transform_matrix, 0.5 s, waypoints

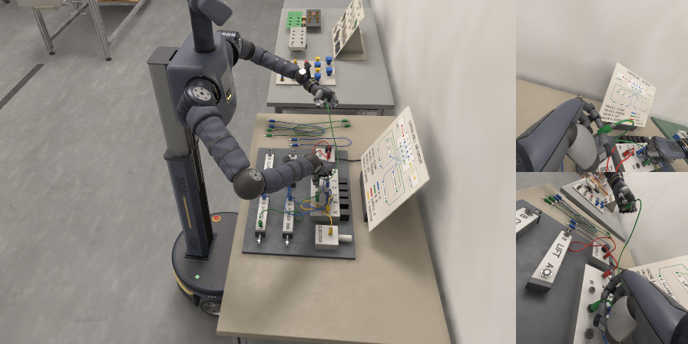R 475 -92 73, 9 7 -99, 26 96 9, 0, tips 18 37 102, 18 58 107, 7 45 63, -10 42 56, -22 42 51. L 479 221 204, 9 -94 -34, -100 -9 1, 2, tips 19 -34 106, 19 -57 108, 6 -45 63, -10 -43 56, -22 -42 51. Base. Camera 508 -1379 1250, -16 73 -66, 98 17 -4
right matrix: -0.960 0.263 0.091 0.475 0.270 0.961 0.066 -0.092 -0.070 0.088 -0.994 0.073; gripper: 0.000; thumb: 0.018 0.037 0.102; index: 0.018 0.058 0.107; middle: 0.007 0.045 0.063; ring: -0.010 0.042 0.056; little: -0.022 0.042 0.051
left matrix: 0.037 -0.996 0.085 0.479 -0.337 -0.092 -0.937 0.221 0.941 0.006 -0.339 0.204; gripper: 0.002; thumb: 0.019 -0.034 0.106; index: 0.019 -0.057 0.108; middle: 0.006 -0.045 0.063; ring: -0.010 -0.043 0.056; little: -0.022 -0.042 0.051
base: 0.000 0.000 0.000

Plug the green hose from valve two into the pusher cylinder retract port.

right matrix: -0.962 0.265 0.070 0.473 0.269 0.962 0.052 -0.094 -0.054 0.068 -0.996 0.069; gripper: 0.001; thumb: 0.018 0.042 0.103; index: 0.020 0.050 0.104; ring: -0.010 0.041 0.057; little: -0.021 0.041 0.051
left matrix: 0.040 -0.996 0.084 0.482 -0.337 -0.092 -0.937 0.221 0.941 0.009 -0.339 0.203; gripper: 0.000; thumb: 0.018 -0.041 0.102; index: 0.020 -0.051 0.104; ring: -0.010 -0.044 0.056; little: -0.021 -0.041 0.052
